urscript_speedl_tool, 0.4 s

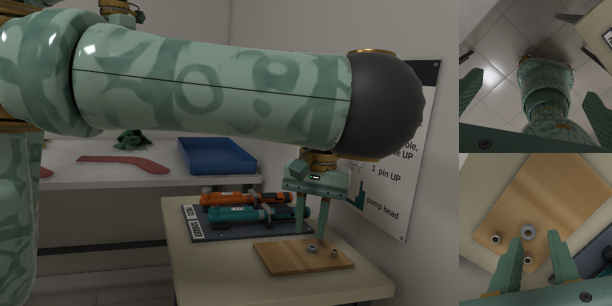R 166 275 572, 0 100 1, -92 0 38, 28. L -279 10 846, 0 100 0, 76 0 -66, 110. Base. Camera 330, 1 24 97, 100 -6 0

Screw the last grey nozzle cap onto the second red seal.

speedl(in_tool([0.000, -0.019, 0.005, -0.01, 0.00, -0.21]), a=5) # right
rq_move(191) # right
speedl(in_tool([0.000, 0.000, 0.000, 0.00, 0.00, 0.00]), a=5) # left
rq_move(0) # left
set_base([0.000, 0.000, 0.000])
